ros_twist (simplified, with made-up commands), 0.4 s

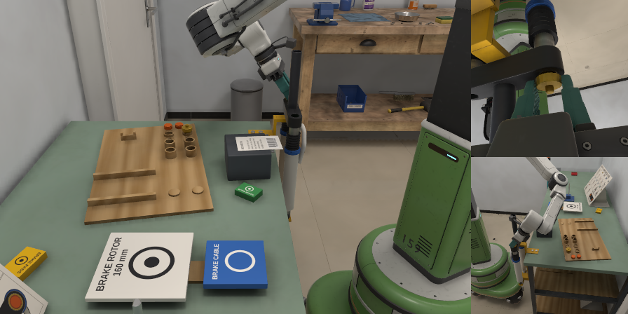R 191 -419 114, -47 33 -82, -58 -82 0, 30. Base. Camera 840 590 558, -36 -79 -49, -91 42 0

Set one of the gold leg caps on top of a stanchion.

twist: {linear: {x: -0.002, y: 0.000, z: 0.000}, angular: {x: -0.02, y: -0.01, z: -1.98}}
gripper: {position: 0.021}
cmd_vel: {linear: {x: 0.000, y: 0.000}, angular: {z: 0.000}}
